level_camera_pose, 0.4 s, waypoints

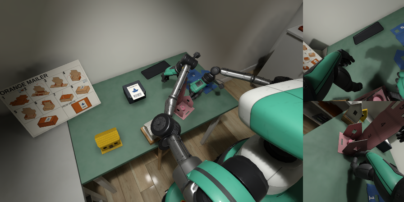R 265 856 659, -6 100 -2, -93 -6 -36, 0, tips 33 78 95, 29 111 121, 5 40 64, -10 38 59, -22 37 55. L 115 700 661, 8 99 -7, 72 -10 -69, 70, tips 15 -4 124, 21 -89 126, 4 -90 125, -12 -90 122, -27 -91 108. Base. Camera 861, -1 80 60, 100 2 0
R566714415494600498407494464000t500500500i500500500m500500500r500500500l500500500 L529675415508599493572490431070t500500500i500500500m500500500r500500500l500500500 B500500500

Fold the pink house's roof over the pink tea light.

R566715415495600499407495464000t500500501i499497500 L538678405513598488571482432070
